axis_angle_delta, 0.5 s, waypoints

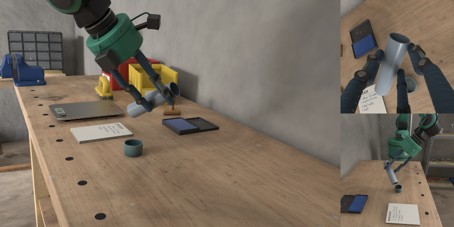R 562 -601 1024, -43 -49 -76, -83 55 12, 51. Camera 350 69 1201, 25 -92 -29, -96 -28 5

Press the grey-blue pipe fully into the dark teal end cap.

position: 4.1 1.9 1.7; rotation: 0.00 0.93 0.36 34.5; gripper: 4.2
